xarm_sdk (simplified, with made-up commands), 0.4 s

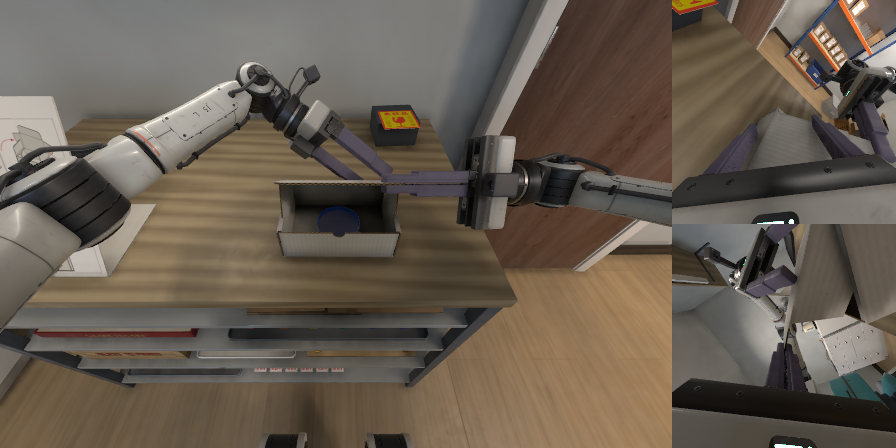R 431 -78 1013, -11 99 9, -60 1 -80, 2. L 566 -66 919, -17 -79 -59, -60 -39 70, 101. Base. Head 0 49. Camera 148 0 1249, 66 0 -75, 0 -100 0
right.set_servo_cartesian([431.3, -77.6, 1013.1, -83.8, 36.1, 9.9])
right.set_gripper_position(13)
left.set_servo_cartesian([566.0, -66.3, 919.4, 130.0, -24.5, -31.2])
left.set_gripper_position(674)
base.move(0.0, 0.0, 0.0)
head.move(0.0, 48.6)

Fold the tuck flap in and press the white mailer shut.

right.set_servo_cartesian([423.5, -78.6, 995.5, -87.3, 15.3, 7.7])
right.set_gripper_position(0)
left.set_servo_cartesian([564.8, -65.8, 917.9, 130.2, -24.4, -31.5])
left.set_gripper_position(673)
base.move(-0.1, 0.0, 0.0)
head.move(0.2, 48.6)
